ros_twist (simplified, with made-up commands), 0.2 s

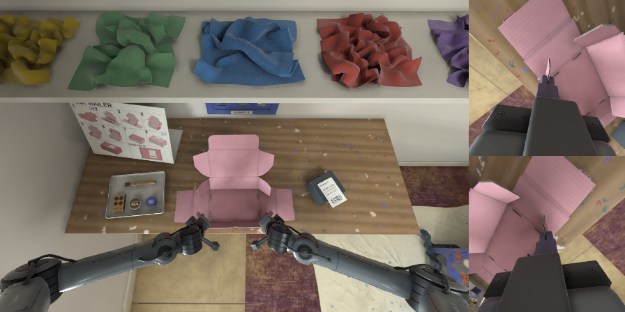R 266 -142 69, 33 1 -95, -62 -75 -22, 2. L 260 139 69, 33 0 -94, 65 -72 23, 2. Base. Camera 216 0 937, 36 0 -93, 0 -100 0

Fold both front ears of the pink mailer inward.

right_twist: {linear: {x: 0.027, y: 0.053, z: 0.005}, angular: {x: -0.49, y: 0.02, z: 1.38}}
right_gripper: {position: 0.000}
left_twist: {linear: {x: 0.031, y: -0.049, z: 0.009}, angular: {x: 0.53, y: 0.01, z: -1.40}}
left_gripper: {position: 0.000}
cmd_vel: {linear: {x: 0.000, y: 0.000}, angular: {z: 0.00}}
